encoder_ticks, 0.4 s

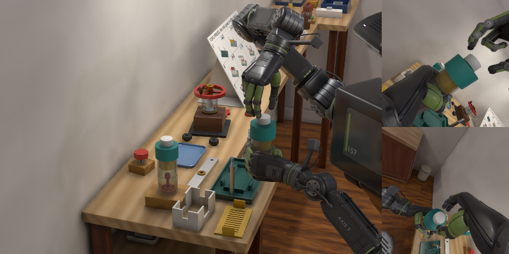R joints 144 42 -94 113 -71 83 -122, 365 -101 341, 0 1 -100, 96 29 0, 47, tips 15 16 124, 24 78 125, 6 78 125, -10 40 66, -21 39 60. L joints 47 24 -57 125 40 -28 107, 356 -140 219, -32 -95 4, -95 32 -4, 7, tips 16 -27 121, 21 -54 122, 5 -44 120, -12 -49 120, -28 -65 109. Torso joints 397. Base. Camera 1237 1074 978, -44 -79 -43, -87 50 -1
3687,2525,983,3338,1239,2991,661,47,15,16,124,24,78,125,6,78,125,-10,40,66,-21,39,60,2579,2320,1398,3467,2506,1732,3269,7,16,-27,121,21,-54,122,5,-44,120,-12,-49,120,-28,-65,109,397,0,0,2048

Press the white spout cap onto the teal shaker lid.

3686,2528,958,3371,1226,2964,679,46,15,16,124,24,78,125,6,78,126,-10,40,66,-21,39,59,2581,2320,1398,3468,2507,1729,3270,0,18,-61,109,20,-38,115,5,-44,120,-11,-47,119,-28,-63,109,396,0,0,2048
